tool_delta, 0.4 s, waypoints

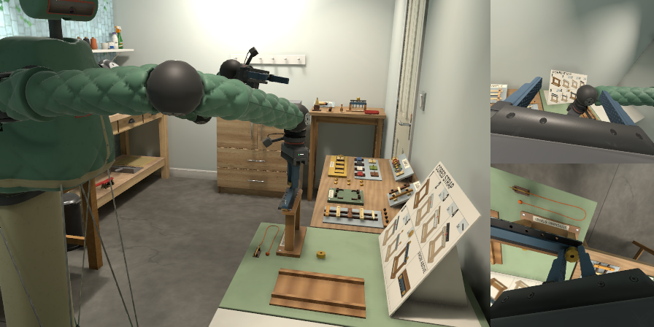R 153 428 1290, 0 100 0, -27 0 96, 23. L 102 120 1476, 73 7 -68, -66 -16 -73, 110. Base. Camera 597, 0 27 96, 100 -1 0

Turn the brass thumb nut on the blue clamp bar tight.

R501501499500500600477 L500500500500500500500 B500500500
